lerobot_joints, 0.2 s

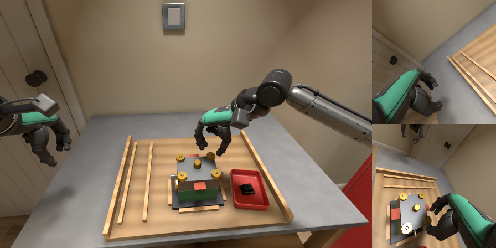R joints 73 52 -58 111 77 -70 6, 508 -109 156, 0 1 -100, 67 74 0, 32, tips 15 23 124, 24 70 125, 6 70 125, -9 40 66, -21 39 59. L joints 67 73 -48 126 62 -81 49, 482 256 186, 0 0 -100, -100 -1 0, 35, tips 15 -22 125, 24 -72 126, 7 -72 126, -10 -41 66, -21 -39 59. Torso joints 235. Base. Camera 152 -8 484, 82 -8 -57, -9 -100 1
{"right_j1.pos": 72.8, "right_j2.pos": 51.5, "right_j3.pos": -57.7, "right_j4.pos": 110.8, "right_j5.pos": 76.5, "right_j6.pos": -69.6, "right_j7.pos": 5.6, "right_grip.pos": 33, "right_thumb_x.pos": 14.6, "right_thumb_y.pos": 23.2, "right_thumb_z.pos": 124.2, "right_index_x.pos": 23.7, "right_index_y.pos": 69.8, "right_index_z.pos": 125.3, "right_middle_x.pos": 6.2, "right_middle_y.pos": 69.7, "right_middle_z.pos": 125.2, "right_ring_x.pos": -9.5, "right_ring_y.pos": 40.0, "right_ring_z.pos": 66.4, "right_little_x.pos": -21.3, "right_little_y.pos": 38.9, "right_little_z.pos": 59.5, "left_j1.pos": 66.7, "left_j2.pos": 72.8, "left_j3.pos": -47.5, "left_j4.pos": 126.0, "left_j5.pos": 62.2, "left_j6.pos": -80.9, "left_j7.pos": 49.0, "left_grip.pos": 36, "left_thumb_x.pos": 14.7, "left_thumb_y.pos": -22.0, "left_thumb_z.pos": 124.5, "left_index_x.pos": 23.5, "left_index_y.pos": -72.0, "left_index_z.pos": 125.6, "left_middle_x.pos": 6.5, "left_middle_y.pos": -71.9, "left_middle_z.pos": 125.6, "left_ring_x.pos": -10.0, "left_ring_y.pos": -40.6, "left_ring_z.pos": 66.2, "left_little_x.pos": -21.2, "left_little_y.pos": -39.5, "left_little_z.pos": 59.2, "t1.pos": 235.1, "forward.pos": 0.0, "left.pos": 0.0, "turn_left.pos": 0.0}

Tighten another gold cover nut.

{"right_j1.pos": 72.6, "right_j2.pos": 51.7, "right_j3.pos": -57.7, "right_j4.pos": 110.7, "right_j5.pos": 76.6, "right_j6.pos": -69.3, "right_j7.pos": 4.7, "right_grip.pos": 33, "right_thumb_x.pos": 14.4, "right_thumb_y.pos": 23.2, "right_thumb_z.pos": 124.2, "right_index_x.pos": 23.7, "right_index_y.pos": 69.0, "right_index_z.pos": 125.2, "right_middle_x.pos": 5.7, "right_middle_y.pos": 69.2, "right_middle_z.pos": 125.2, "right_ring_x.pos": -9.5, "right_ring_y.pos": 40.2, "right_ring_z.pos": 65.8, "right_little_x.pos": -21.0, "right_little_y.pos": 38.9, "right_little_z.pos": 58.8, "left_j1.pos": 66.7, "left_j2.pos": 72.8, "left_j3.pos": -47.5, "left_j4.pos": 126.0, "left_j5.pos": 62.2, "left_j6.pos": -80.9, "left_j7.pos": 49.0, "left_grip.pos": 37, "left_thumb_x.pos": 14.8, "left_thumb_y.pos": -22.4, "left_thumb_z.pos": 124.5, "left_index_x.pos": 23.5, "left_index_y.pos": -71.9, "left_index_z.pos": 125.6, "left_middle_x.pos": 6.6, "left_middle_y.pos": -71.8, "left_middle_z.pos": 125.6, "left_ring_x.pos": -10.0, "left_ring_y.pos": -40.6, "left_ring_z.pos": 66.4, "left_little_x.pos": -21.2, "left_little_y.pos": -39.5, "left_little_z.pos": 58.6, "t1.pos": 235.1, "forward.pos": -0.1, "left.pos": -0.1, "turn_left.pos": 0.0}
